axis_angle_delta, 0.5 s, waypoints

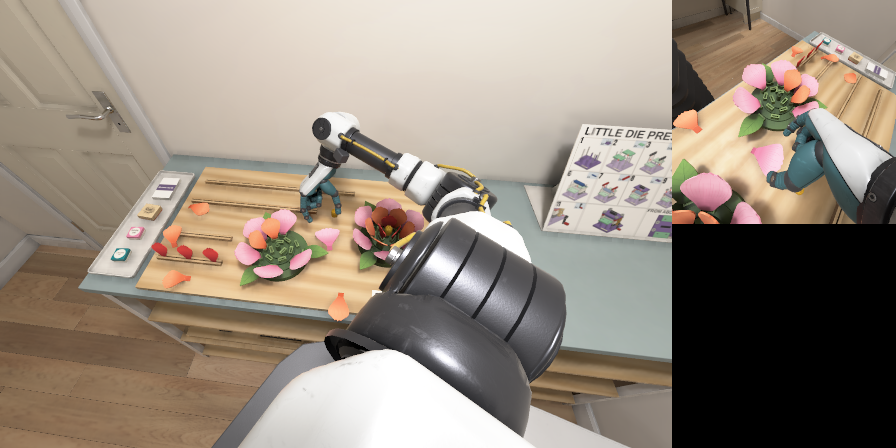R 349 -425 105, -41 11 -90, 66 72 -22, 42, tips 15 8 124, 15 86 125, 7 43 74, -10 41 66, -22 39 59. Base. Head -53 53. Camera 36 -66 691, 36 -48 -80, -80 -60 0

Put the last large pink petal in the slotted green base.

position: -0.3 0.3 -5.4; rotation: 0.94 -0.32 -0.14 18.7; gripper: 4.2; thumb: 0.0 -0.1 0.0; index: 0.0 0.0 0.0; middle: 0.0 0.0 -0.1; little: 0.1 0.0 0.0
base: 0.0 0.0 0.0
